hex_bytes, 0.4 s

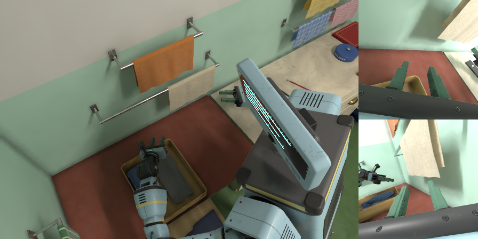R 195 1051 844, -98 -18 -9, -10 4 99, 40. L -133 1062 596, 13 38 92, 96 -29 -2, 40. Base. Camera 1220, -3 83 55, 100 3 0

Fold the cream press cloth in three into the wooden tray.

82794077B82C7C97E6A3A8C684C9C171B9E89C3A39800800800
